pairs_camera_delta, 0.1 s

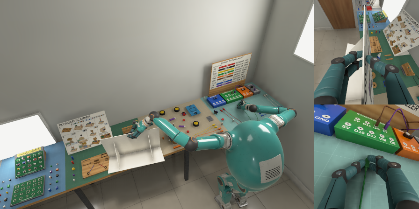R 862 1 2121, -16 -15 98, 81 -58 4, 6, tips 0 -12 146, 12 10 147, -12 12 147. L -191 217 1435, -73 59 36, -16 -65 74, 0, tips 0 5 145, 12 -11 145, -12 -6 145. Base. Camera 2305, -8 -75 -66

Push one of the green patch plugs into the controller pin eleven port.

R: position x=+0 y=+0 z=+0 grip=-3 thumb thumb_x=+0 thumb_y=+0 thumb_z=+0 index index_x=+0 index_y=-5 index_z=+0 middle middle_x=+0 middle_y=-2 middle_z=+0 | L: position x=+0 y=-1 z=-1 thumb thumb_x=+0 thumb_y=-26 thumb_z=-17 index index_x=+0 index_y=+20 index_z=-10 middle middle_x=+0 middle_y=+28 middle_z=-19 | base forward=+0 left=+0 turn_left=+0.0
